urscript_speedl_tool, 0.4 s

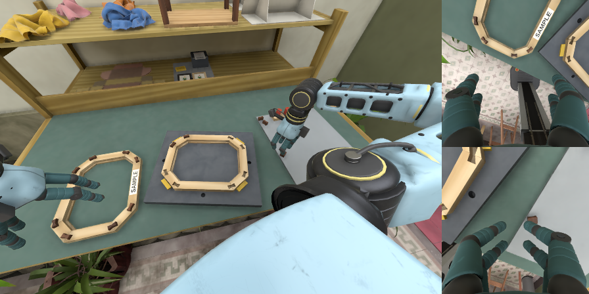R 233 464 370, 1 100 -1, 73 0 68, 26, tips 19 -22 131, 19 21 131, -19 21 131, -19 -21 131. L -322 322 93, 0 100 0, 78 0 62, 112, tips 19 66 131, 19 -66 131, -19 -66 131, -19 66 131. Base. Head -39 52. Camera 1428, 0 79 62, 100 0 0

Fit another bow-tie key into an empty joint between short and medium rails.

speedl(in_tool([-0.014, 0.049, 0.008, -0.07, -0.58, -0.17]), a=5) # right
rq_move(188) # right
set_thumb([0.000, 0.000, 0.000]) # right
set_index([0.000, 0.000, 0.000]) # right
set_middle([0.000, 0.000, 0.000]) # right
set_ring([0.000, 0.000, 0.000]) # right
speedl(in_tool([0.001, 0.000, 0.000, 0.00, 0.00, 0.00]), a=5) # left
rq_move(0) # left
set_thumb([0.000, 0.000, 0.000]) # left
set_index([0.000, 0.000, 0.000]) # left
set_middle([0.000, 0.000, 0.000]) # left
set_ring([0.000, 0.000, 0.000]) # left
set_base([0.000, 0.000, 0.000])
set_head([0.00, 0.00])
